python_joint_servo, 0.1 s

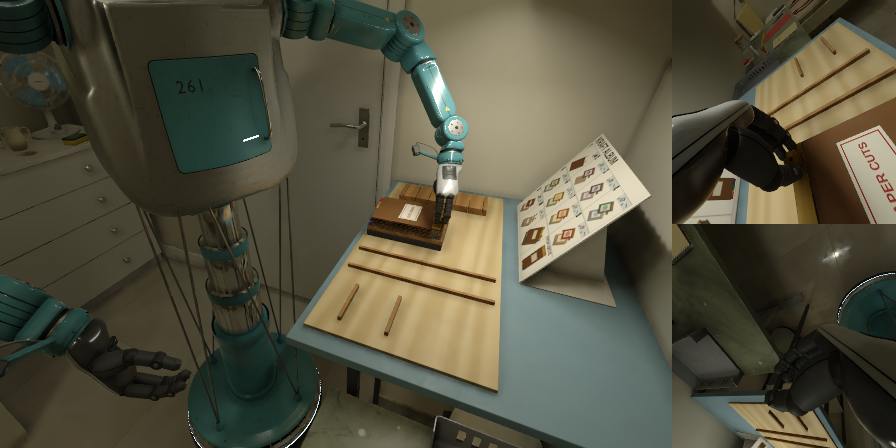R joints 49 66 -111 102 -91 -16 -31, 369 -242 116, 70 72 -2, -4 1 -100, 24, tips 15 27 124, 21 67 125, 5 66 125. L joints 61 76 -110 80 -24 26 80, 353 447 92, 0 0 -100, -66 75 0, 17, tips 15 -29 124, 24 -62 125, 6 -60 125. Torso joints 479. Base. Camera 741 -268 540, -64 57 -52, 67 74 -1
right.servo_j([0.854, 1.152, -1.946, 1.779, -1.581, -0.275, -0.544])
right.gripper.move(0.024)
right.move_thumb(0.015, 0.027, 0.124)
right.move_index(0.021, 0.067, 0.125)
right.move_middle(0.005, 0.066, 0.125)
left.servo_j([1.069, 1.318, -1.915, 1.403, -0.415, 0.455, 1.395])
left.gripper.move(0.017)
left.move_thumb(0.015, -0.029, 0.124)
left.move_index(0.024, -0.062, 0.125)
left.move_middle(0.006, -0.060, 0.125)
torso.move(0.479)
base.move(0.000, 0.000, 0.000)

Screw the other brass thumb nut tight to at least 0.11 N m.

right.gripper.move(0.025)
left.servo_j([1.076, 1.200, -1.874, 1.177, -0.518, 0.838, 1.138])
left.gripper.move(0.002)
left.move_thumb(0.015, -0.039, 0.122)
left.move_index(0.023, -0.056, 0.124)
left.move_middle(0.006, -0.055, 0.123)
